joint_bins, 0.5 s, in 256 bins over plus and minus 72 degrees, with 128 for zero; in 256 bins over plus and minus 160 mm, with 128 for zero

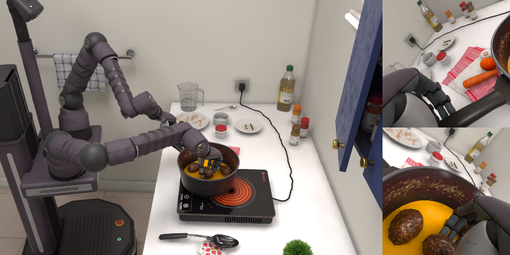R joints 58 51 74 97 -55 48 -22, 652 -285 108, 0 0 -100, 67 74 0, 38, tips 14 12 140, 21 66 140, 4 65 140, -12 61 136, -28 63 121. L joints -46 37 6 109 -59 68 125, 510 -100 167, 0 0 -100, -78 -63 0, 23, tips 15 -19 140, 21 -57 140, 4 -58 141, -13 -59 136, -27 -54 121. Torso joints 433. Camera 418 -1484 1118, 12 83 -54, 99 -14 -1

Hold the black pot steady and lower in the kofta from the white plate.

128 128 127 128 128 127 128 49 128 130 127 128 127 128 128 127 128 128 127 128 128 127 128 128 128 128 128 128 128 128 19 128 128 128 128 128 128 128 128 128 128 128 128 128 128 128 128
